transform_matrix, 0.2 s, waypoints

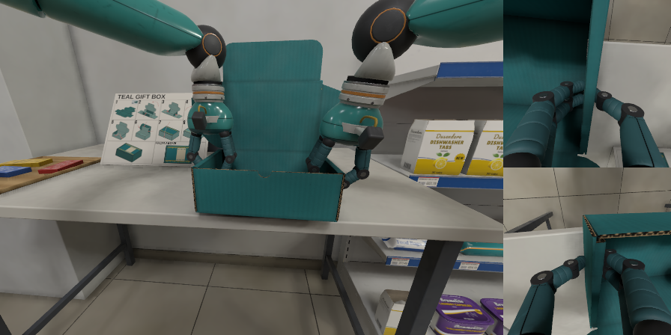R 524 -106 55, 15 12 -98, -1 99 12, 3, tips 0 -8 143, 12 12 146, -12 12 146. L 567 125 58, 0 0 -100, -1 100 0, 3, tips 0 11 145, 12 -9 146, -12 -10 146. Base. Head 5 18. Camera 196 9 193, 95 9 -30, 9 -100 0
right matrix: -0.988 -0.011 0.152 0.524 0.007 0.993 0.118 -0.106 -0.152 0.118 -0.981 0.055; gripper: 0.003; thumb: 0.000 -0.008 0.143; index: 0.012 0.012 0.146; middle: -0.012 0.012 0.146
left matrix: -1.000 -0.007 0.001 0.567 -0.007 1.000 0.005 0.125 -0.001 0.005 -1.000 0.058; gripper: 0.003; thumb: 0.000 0.011 0.145; index: 0.012 -0.009 0.146; middle: -0.012 -0.010 0.146
base: 0.000 0.000 0.000
head: 0.091 0.308

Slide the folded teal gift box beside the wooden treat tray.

right matrix: -0.988 -0.005 0.155 0.539 0.013 0.993 0.116 -0.115 -0.154 0.117 -0.981 0.057; gripper: 0.000; thumb: 0.000 0.019 0.126; index: 0.012 -0.010 0.134; middle: -0.012 -0.014 0.132
left matrix: -1.000 -0.001 0.003 0.584 -0.001 1.000 0.003 0.116 -0.003 0.003 -1.000 0.060; gripper: 0.000; thumb: 0.000 -0.021 0.125; index: 0.012 0.014 0.134; middle: -0.012 0.015 0.133
